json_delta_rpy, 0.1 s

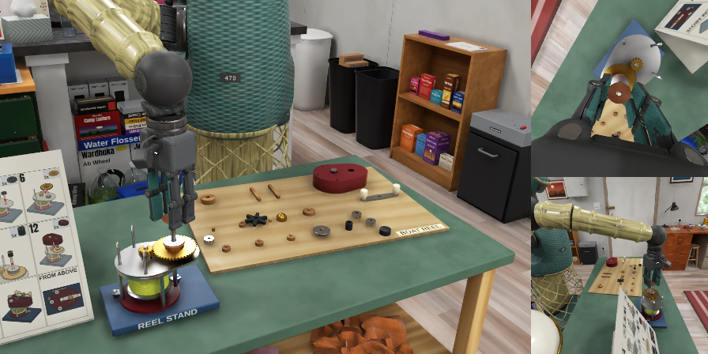R 929 -79 181, 0 0 -100, -67 -74 0, 35. Camera 1755 49 631, -91 3 -42, 3 100 2

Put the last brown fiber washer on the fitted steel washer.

{"arm": {"position": {"x": 0.1, "y": -0.1, "z": -1.8}, "grip": 0.27}}
